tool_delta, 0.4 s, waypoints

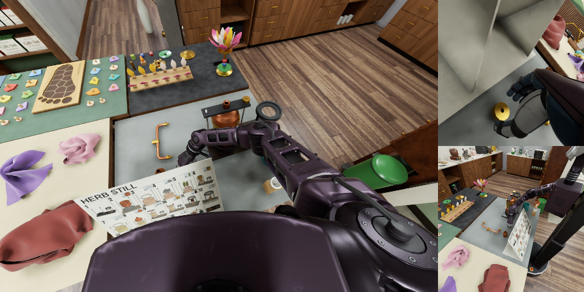R -146 678 245, 0 100 0, -83 0 -56, 44, tips 13 11 104, 18 67 105, 3 68 105, -11 68 102, -23 69 92. Base. Camera 713, 0 88 47, 100 0 0

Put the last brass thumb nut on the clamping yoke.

R500500521500500500501t500500500i500500500m500500500r500500500l500500500 B500500500
